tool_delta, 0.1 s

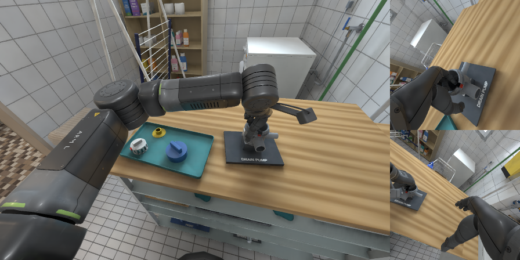R 378 117 165, 0 100 0, 29 0 96, 96, tips 15 -12 123, 21 106 124, 4 106 125, -13 107 122, -28 104 102. L 179 352 343, -11 99 0, -64 -7 -76, 36, tips 14 -11 124, 15 -82 125, 6 -44 74, -10 -41 66, -21 -40 59. Base. Head 17 36. Camera 467, -3 69 72, 100 4 0

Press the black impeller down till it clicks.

R500499499500500500500 L502499517500500499501t500500500i500500500m500500500r500500500l499500499 B500500500
